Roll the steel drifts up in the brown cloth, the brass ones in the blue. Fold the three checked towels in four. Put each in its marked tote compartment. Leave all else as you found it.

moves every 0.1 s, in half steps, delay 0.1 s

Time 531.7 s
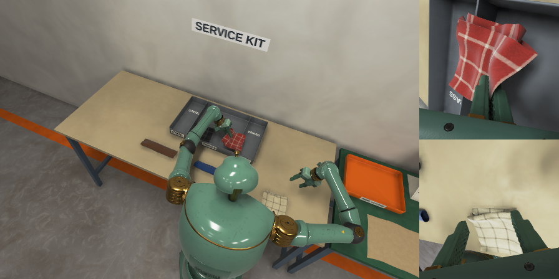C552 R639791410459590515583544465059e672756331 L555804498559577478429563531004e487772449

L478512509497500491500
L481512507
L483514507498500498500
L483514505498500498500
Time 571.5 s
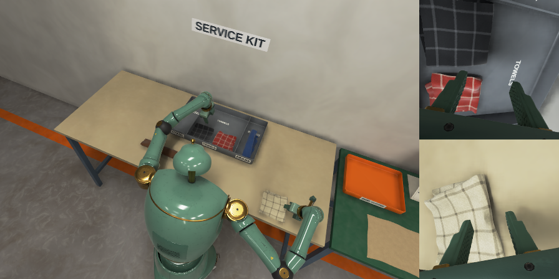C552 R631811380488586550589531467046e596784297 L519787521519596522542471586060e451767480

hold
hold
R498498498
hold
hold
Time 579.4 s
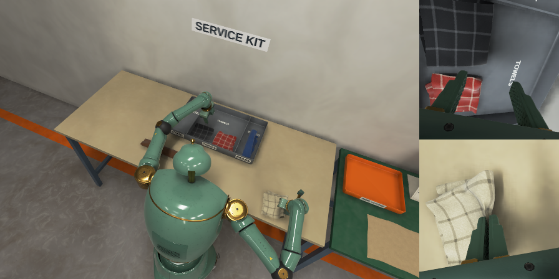C552 R623811385505590543593511466003e596783297 L519787521519596522542471586060e451767480

R485474516
R486476514501500504500
R486476514
R488478514502500502500
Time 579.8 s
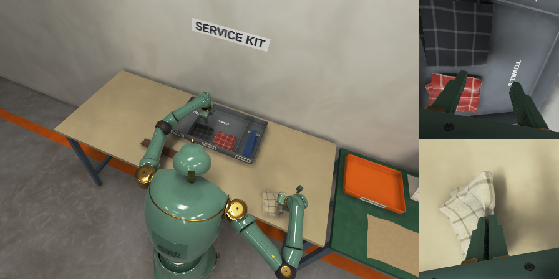C552 R620805388504590544593513465003e599780299 L519787521519596522542471586060e451767480

R490480515502500502500
R490482515
R490482515502500502500
R490482513502500502500
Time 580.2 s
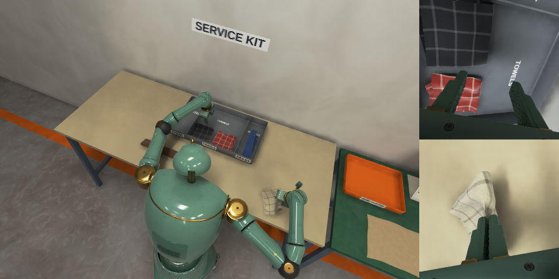C552 R618801392502590544593515466003e602777302 L519787521519596522542471586060e451767480

R490482513501500504500
R490482515
R490484513
R493490507
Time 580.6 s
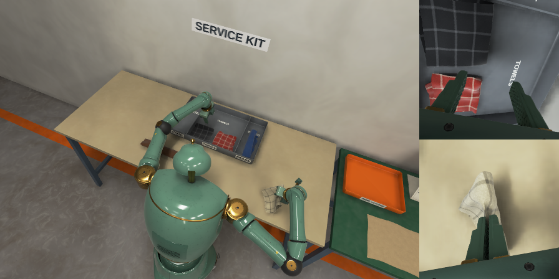C552 R616797395500589545592517466003e605775304 L519787521519596522542471586060e451767480

hold
hold
hold
hold
R495486507e512502512
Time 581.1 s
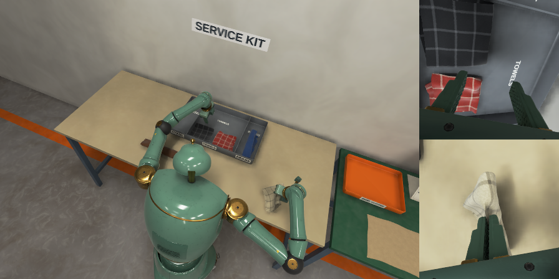C552 R615796396500589545592517466003e605774305 L519787521519596522542471586060e451767480

R489474517
R489472519
R489472519
R487470518
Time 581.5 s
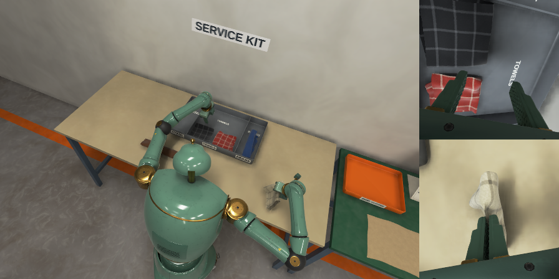C552 R613792399500589545592517466003e609773309 L519787521519596522542471586060e451767480

R487470518
R489470519
R489472520
R482474523
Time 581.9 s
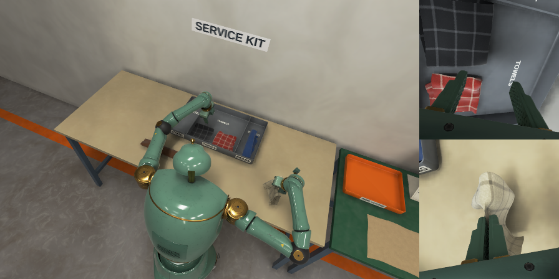C552 R611785403500589545592517466003e614771315 L519787521519596522542471586060e451767480

R477474529
R473476530
R473478530
R475476530
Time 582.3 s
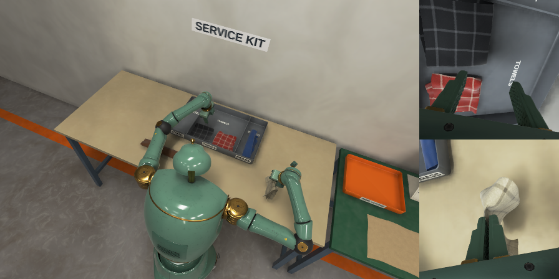C552 R606780409500589545592517466003e619770325 L519787521519596522542471586060e451767480

R475476530
R473476530
R473476530
R475474530
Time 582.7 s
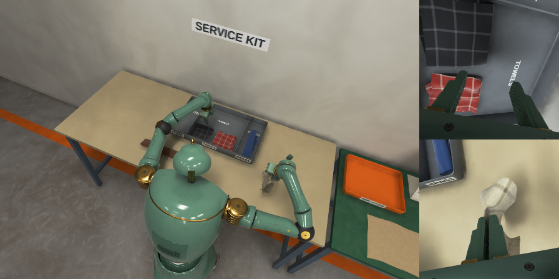C552 R601775415500589545592517466003e625771339 L519787521519596522542471586060e451767480

R473476532
R462484533
R454490535e502482561
R450492537e499478559
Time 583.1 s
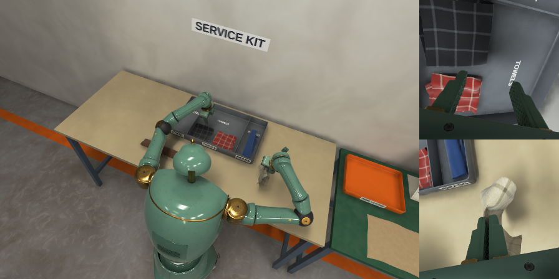C552 R595771423500589545592517466003e628770356 L519787521519596522542471586060e451767480

R448492536e495474558
R450492535e492472553
R450490535e490472553
R450490535e484476562
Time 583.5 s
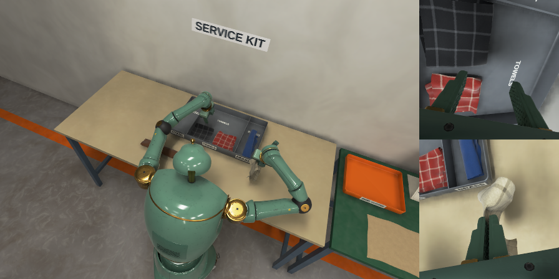C552 R584769431500589545592517466003e627764369 L519787521519596522542471586060e451767480

R450492537500500498500e482476564
R450494537
R452492533502500500500
R471494520
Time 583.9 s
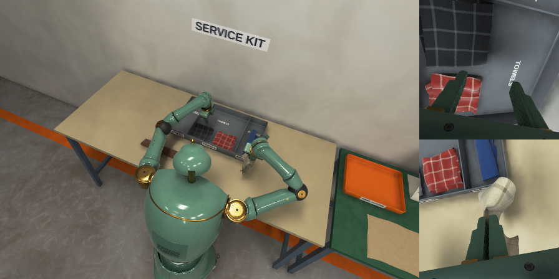C552 R573768439501590544592517465003e623758382 L519787521519596522542471586060e451767480

hold
hold
hold
hold
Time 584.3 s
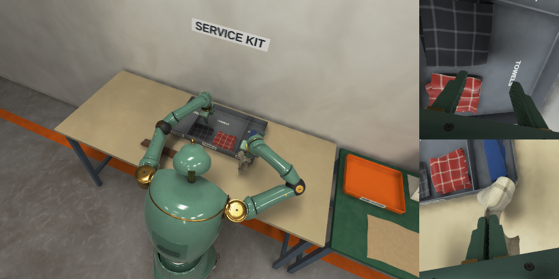C552 R569767442500589545592517466003e621757386 L519787521519596522542471586060e451767480

hold
hold
hold
hold
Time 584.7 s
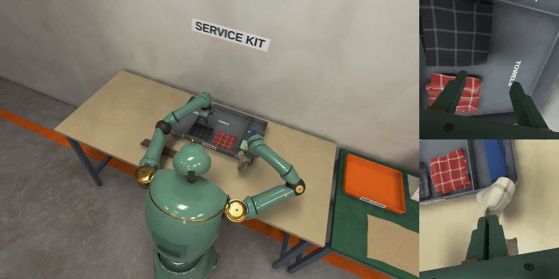C552 R569767442500589545592517466003e621757386 L519787521519596522542471586060e451767480

hold
hold
hold
hold
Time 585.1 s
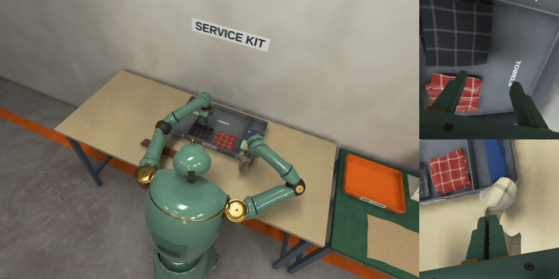C552 R569767442500589545592517466003e621757386 L519787521519596522542471586060e451767480

hold
hold
hold
hold
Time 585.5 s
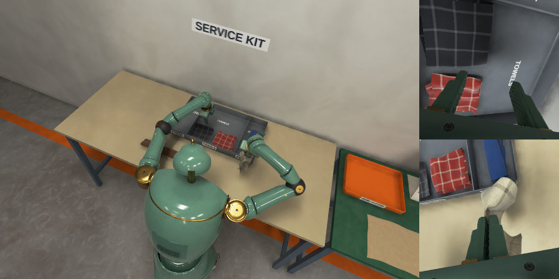C552 R569767442500589545592517466003e621757386 L519787521519596522542471586060e451767480

hold
hold
hold
hold
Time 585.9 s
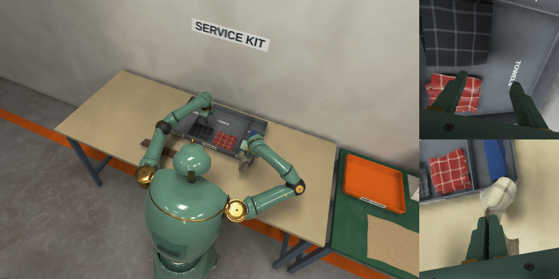C552 R569767442500589545592517466003e621757386 L519787521519596522542471586060e451767480

hold
hold
hold
hold
